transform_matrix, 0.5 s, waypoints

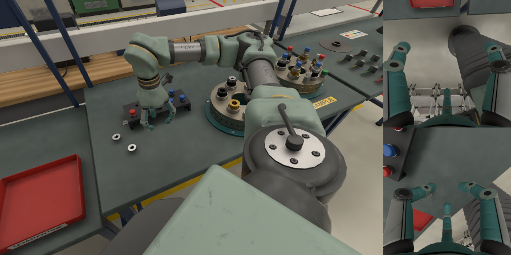R 425 -339 128, -1 0 -100, -92 39 1, 50, tips 0 -32 146, 29 16 147, -29 16 146. L 356 127 363, 0 0 -100, 0 -100 0, 142, tips 0 82 147, 71 -41 147, -71 -41 147. Base. Head -53 49. Camera 73 -64 584, 39 -53 -75, -80 -60 0
right matrix: -0.388 -0.922 -0.007 0.425 -0.922 0.388 0.001 -0.339 0.002 0.006 -1.000 0.128; gripper: 0.050; thumb: 0.000 -0.032 0.146; index: 0.029 0.016 0.147; middle: -0.029 0.016 0.146
left matrix: 1.000 0.002 -0.002 0.356 0.002 -1.000 0.001 0.127 -0.002 -0.001 -1.000 0.363; gripper: 0.142; thumb: 0.000 0.082 0.147; index: 0.071 -0.041 0.147; middle: -0.071 -0.041 0.147
base: 0.000 0.000 0.000
head: -0.925 0.849

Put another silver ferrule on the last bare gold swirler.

right matrix: -0.425 -0.905 -0.007 0.491 -0.905 0.424 0.006 -0.250 -0.003 0.009 -1.000 0.050; gripper: 0.049; middle: -0.028 0.016 0.146
left matrix: 1.000 0.002 -0.003 0.356 0.002 -1.000 0.002 0.127 -0.003 -0.002 -1.000 0.364
